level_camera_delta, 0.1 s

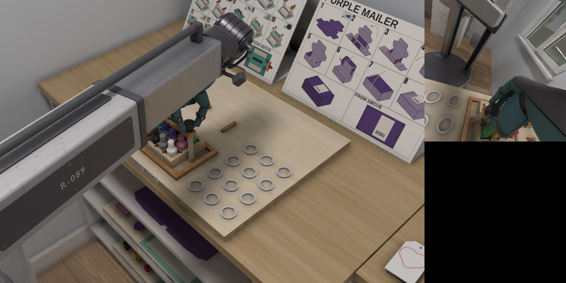R -73 723 871, 1 100 2, -96 1 -29, 19, tips 15 30 122, 24 64 123, 5 64 122, -9 30 74, -16 31 64. Base. Camera 868, -2 67 75, 100 3 0

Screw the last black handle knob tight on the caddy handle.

R500501500501543500485t505533484i497481494m500482492r500499496l501499496 B500500500
